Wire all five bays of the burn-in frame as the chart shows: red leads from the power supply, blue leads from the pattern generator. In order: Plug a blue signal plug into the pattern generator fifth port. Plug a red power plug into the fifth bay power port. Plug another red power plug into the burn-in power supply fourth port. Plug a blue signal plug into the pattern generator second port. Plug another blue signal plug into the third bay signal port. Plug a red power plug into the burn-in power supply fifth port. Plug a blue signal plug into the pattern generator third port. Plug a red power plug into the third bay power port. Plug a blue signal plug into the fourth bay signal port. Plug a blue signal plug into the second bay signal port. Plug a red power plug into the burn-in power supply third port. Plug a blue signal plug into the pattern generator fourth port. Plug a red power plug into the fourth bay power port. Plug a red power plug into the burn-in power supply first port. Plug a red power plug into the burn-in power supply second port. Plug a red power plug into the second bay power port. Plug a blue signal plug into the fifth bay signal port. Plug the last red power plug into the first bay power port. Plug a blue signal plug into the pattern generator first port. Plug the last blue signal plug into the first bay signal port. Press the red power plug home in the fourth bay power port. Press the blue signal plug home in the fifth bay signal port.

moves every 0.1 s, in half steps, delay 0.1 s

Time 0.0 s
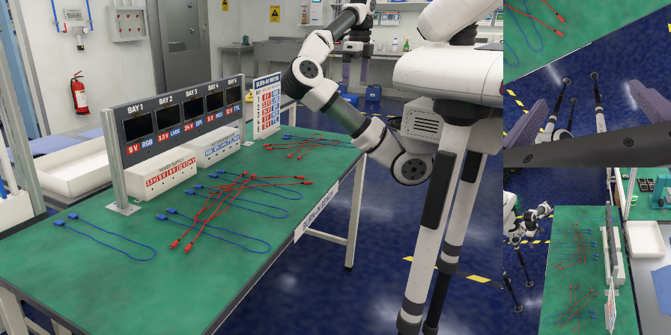C522 R583551552500600500567500574110e533535492

hold
R500494500
R500482500e500482500
R500464500e500464500
R500450500e500452500
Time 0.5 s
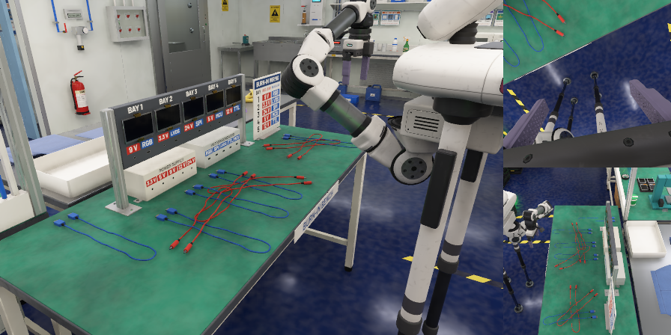C522 R583547552500600500567500574110e533532492

R500446500e502450502
R500448500e502450500
R500450500e502452500
R500456500e500456500
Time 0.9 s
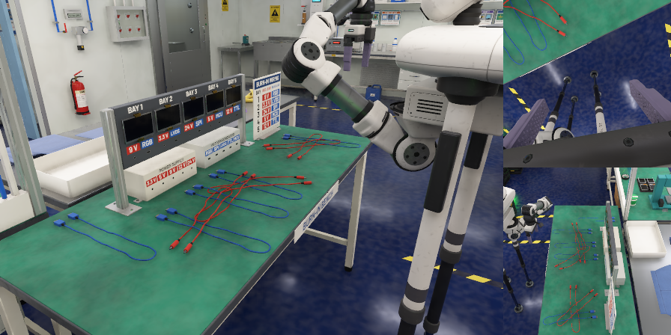C522 R583538552500600500567500574110e533524492

R500466500e496460500
R500482500e494474497
hold
hold
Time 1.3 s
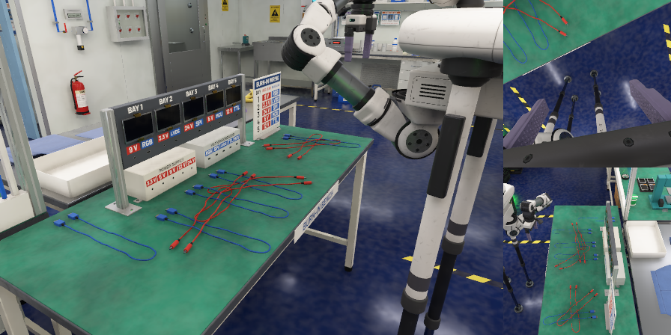C522 R583532552500600500567500574110e532516492

hold
hold
hold
R502500500
R506504501500496496500
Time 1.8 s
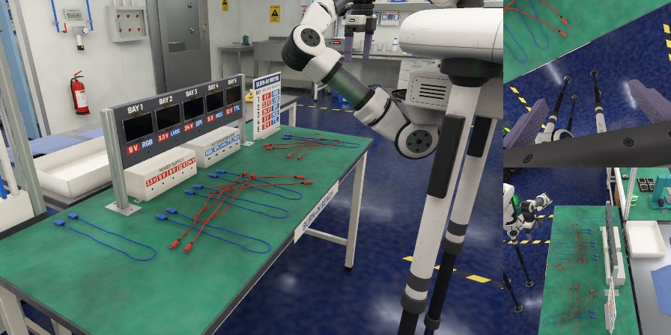C522 R583532552500600500567500574110e533516492

R512508501499494490500
R518510504498488484500
R528512505499484478500e493508493
R536514504497480473500e492508487
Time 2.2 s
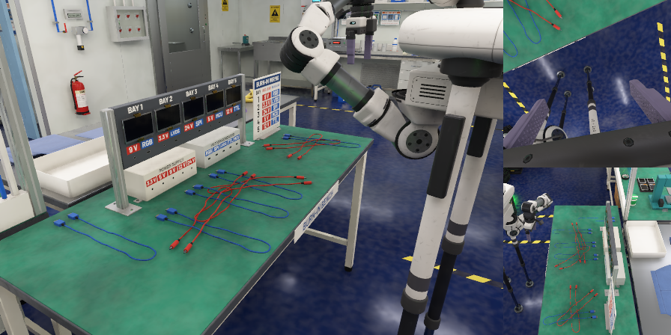C522 R587534553510599499561494579110e531518491

R542514503496476467500e488514486
R548512506493470461500e486518486
R553508509490464454500e484522484
R559502509484458448500e482524482
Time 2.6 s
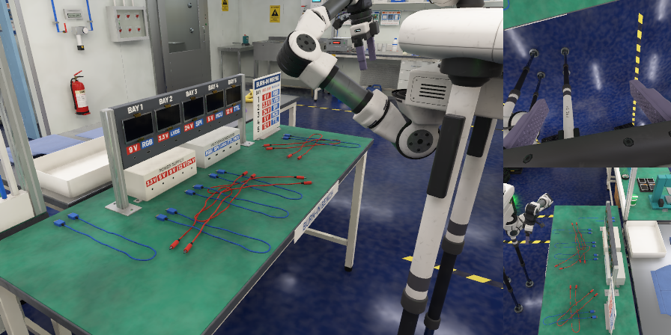C522 R595536554531595500545486588110e530520489

R563492510479454443500e480528481
R563480514471448438500e479530477
R558466517466444433500e479534475
R551454527457440428500e479536473
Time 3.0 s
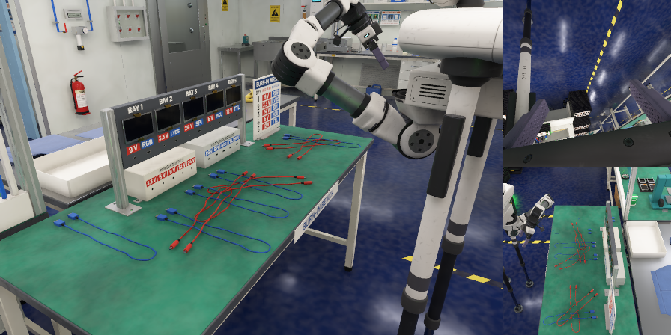C522 R609533557569572503502493600110e525526484

R538442533449438423500e479540471
R523434545440438418500e480538467
R501428555432438413500e478544465
R476426565425438408500e480546463
